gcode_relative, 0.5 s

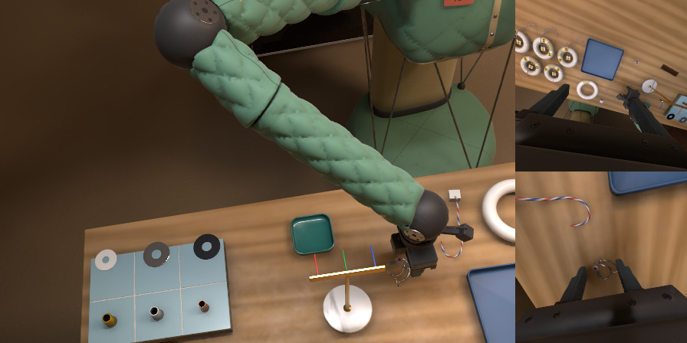R 670 -303 846, 0 0 -100, 100 -2 0, 52. L 805 -100 1235, 0 0 -100, 0 -100 0, 110. Camera 1071 -539 2025, -50 -2 -87, 18 97 -13

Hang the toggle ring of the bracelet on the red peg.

T1 G91 G1 X0.1 Y-2.5 Z-10.3 A0.1 B0.0 C0.2 S16.0
T2 G91 G1 X-0.4 Y-0.2 Z0.2
